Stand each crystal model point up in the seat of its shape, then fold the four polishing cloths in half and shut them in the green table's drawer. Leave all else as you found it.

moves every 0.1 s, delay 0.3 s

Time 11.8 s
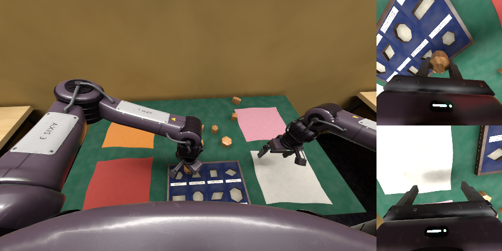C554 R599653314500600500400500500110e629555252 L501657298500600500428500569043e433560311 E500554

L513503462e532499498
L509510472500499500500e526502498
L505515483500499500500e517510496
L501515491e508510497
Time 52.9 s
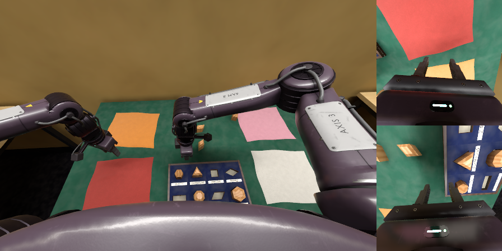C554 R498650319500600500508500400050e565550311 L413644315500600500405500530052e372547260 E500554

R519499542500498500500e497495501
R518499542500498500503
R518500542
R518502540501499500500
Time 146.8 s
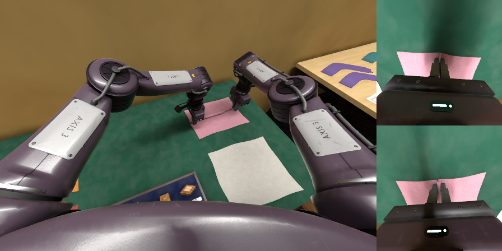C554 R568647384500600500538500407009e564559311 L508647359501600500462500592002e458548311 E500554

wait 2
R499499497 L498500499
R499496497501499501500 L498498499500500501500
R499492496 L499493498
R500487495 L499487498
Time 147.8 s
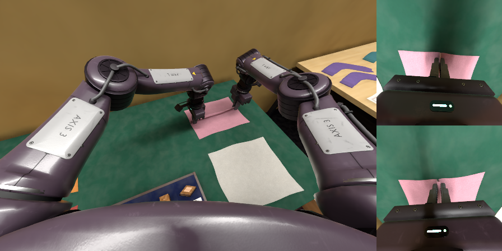C555 R567644384499600500538501408008e568555310 L508644359499600500462500592002e457546310 E500554

R501474491 L501475494
R502474490 L501474493
R502473490e507483496 L501473492
R501473491e503481496 L501473492e501482496
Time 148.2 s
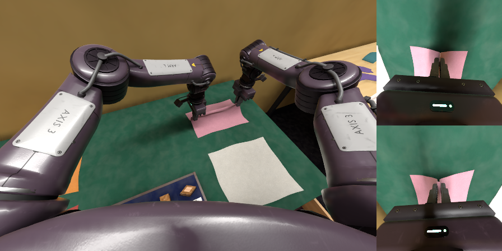C554 R568635382500600501538501408008e575548309 L509635357500600500462500593002e455541310 E500554

R501473491e501482497 L501474492e503479494
R502474491e500483496 L501474493e503482495
R501476492 L501476493e503483494
R501479494 L501479494e504484494
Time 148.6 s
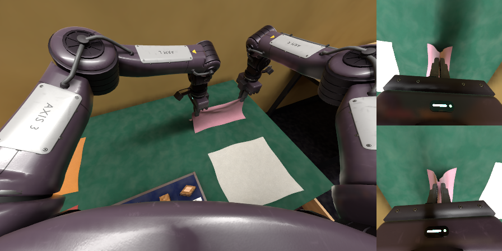C554 R569623379500600501538501408008e581539306 L509623355500600500462500592002e453533309 E500554

R500484495e495490499 L500485495e504490496
R500489496e494492500 L499490497e503495498
L499495498
hold
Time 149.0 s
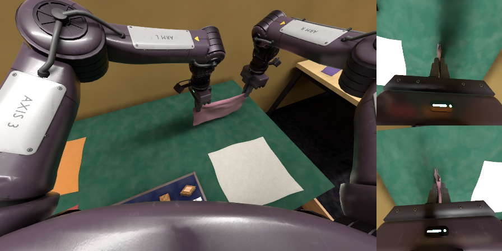C554 R570613377499600501538501408008e583531303 L510613352500600500462500593002e453524306 E500554

hold
hold
hold
R499498497
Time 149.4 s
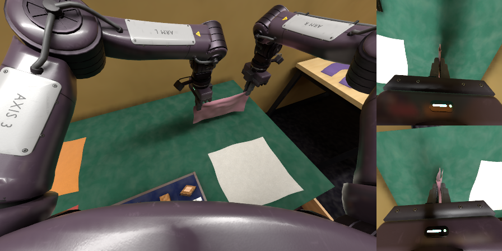C554 R570611376499600500538500408008e583529303 L511611352499600500462500592002e454523306 E500554

hold
R499499498
hold
hold
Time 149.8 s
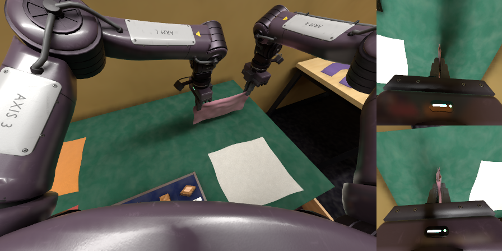C554 R570610376499600500538501408008e583529302 L511611352499600500462500592002e454523306 E500554

hold
hold
hold
hold
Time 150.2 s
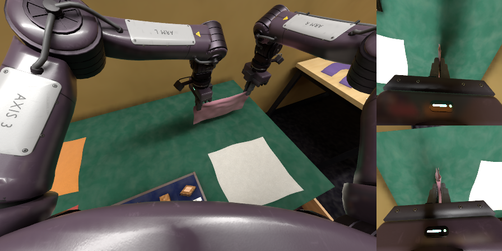C554 R570610376499600500538501408008e583529302 L511611352499600500462500592002e454523306 E500554

hold
B497499500
B488496500
B478492500
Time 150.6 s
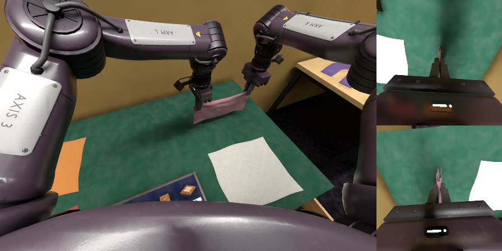C554 R570610376499600500538501408008e583529302 L511611352499600500462500592002e454523306 E500554

B468488500
B458484499
B451482499
B446480500
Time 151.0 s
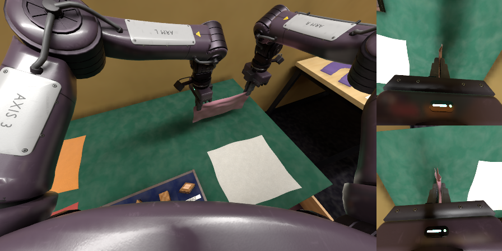C555 R571611375500600500538500408008e585528300 L511611351500600499462500592002e454522304 E500554

B442479500
B439478499
B439478499
B441478500
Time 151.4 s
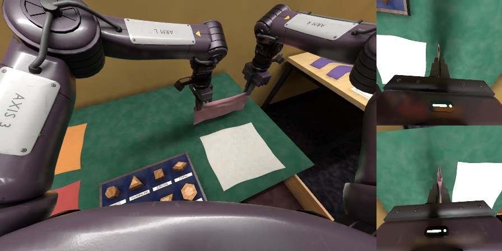C554 R570610376499600501538501408008e584528302 L511610351499600500462500593002e453522305 E500554

B445479500
B450481499
B456484499
B464487500
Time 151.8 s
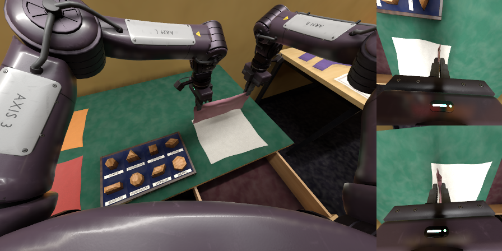C554 R570610376499600501538501408008e584529303 L511610352499600500462500592002e453523306 E500554

B473490500
B483494500
B493497500
B499495502
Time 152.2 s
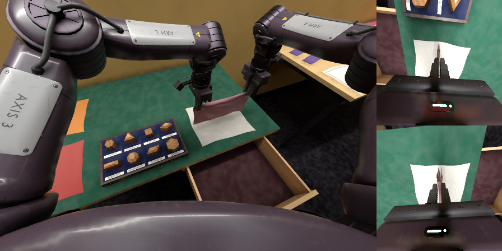C554 R570610377499600501538501408008e582529304 L510611353499600500462500592002e453523307 E500554

B500489507
B499480513
B498471517
B497464521
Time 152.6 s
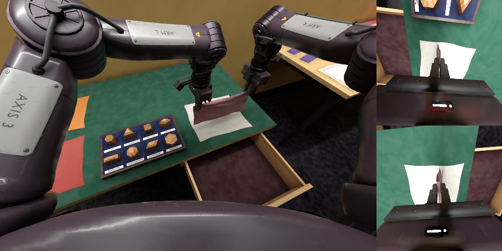C554 R570611377500600500538501408008e583529303 L511611353500600500462500592002e454523306 E500554

B496458524
B497452528
B497448531
B497445533
